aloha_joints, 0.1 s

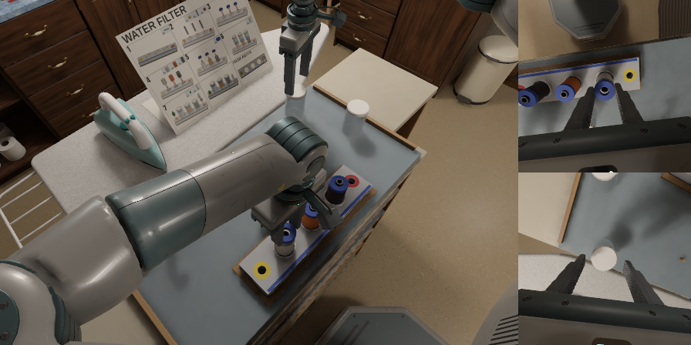R joints 101 31 -108 71 -77 82 -157, 738 -261 140, 0 0 -100, -24 97 0, 76. L joints 108 28 -107 126 -82 74 -86, 461 83 145, 0 0 -100, 1 100 0, 40. Torso joints 745. Base. Camera 304 285 738, 41 -37 -83, -70 -71 -3
[1.888, 0.482, -1.871, 2.192, -1.427, 1.290, -1.499, 0.31, 1.766, 0.548, -1.888, 1.237, -1.343, 1.422, -2.742, 0.60, 0.745, 0.000, 0.000, 0.000]

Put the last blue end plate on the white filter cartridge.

[1.884, 0.479, -1.873, 2.193, -1.434, 1.288, -1.495, 0.26, 1.766, 0.548, -1.888, 1.236, -1.343, 1.423, -2.742, 0.60, 0.745, 0.000, 0.000, 0.000]
